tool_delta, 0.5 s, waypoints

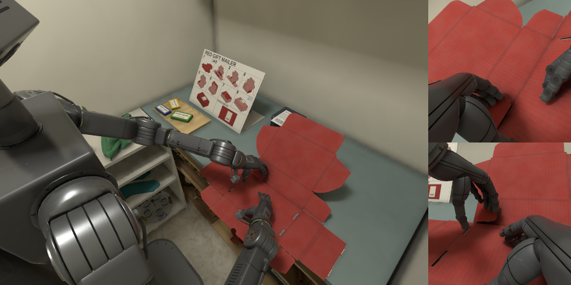R 94 689 390, -37 69 62, 77 -13 62, 81, tips 13 -10 103, 18 88 104, 4 89 106, -10 91 102, -23 88 86. L 112 661 483, 10 99 4, -94 11 -31, 62, tips 12 -2 105, 18 -76 106, 3 -77 105, -11 -76 102, -23 -75 92. Base. Camera 1488, -4 70 72, 100 6 0

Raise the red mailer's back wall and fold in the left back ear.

R497497502501500501500t499500501i500500500m501500500r496486503l500500500 L528510509491503537499t500500500i499500499m500501500r500501500l499496498 B500500500
